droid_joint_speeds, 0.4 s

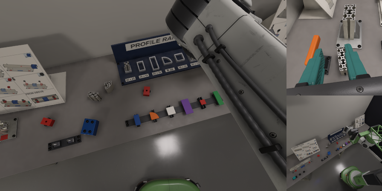R joints -19 85 121 84 -25 -4 115, 885 -305 168, 39 -74 -54, -88 -47 0, 38. Torso joints 578. Base. Camera 498 193 653, 36 -1 -93, -4 -100 0

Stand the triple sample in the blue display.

[0.17, -0.39, -0.06, -0.42, 0.25, 0.09, 0.00, 0.59, 0.000, 0.000, 0.000, 0.000]
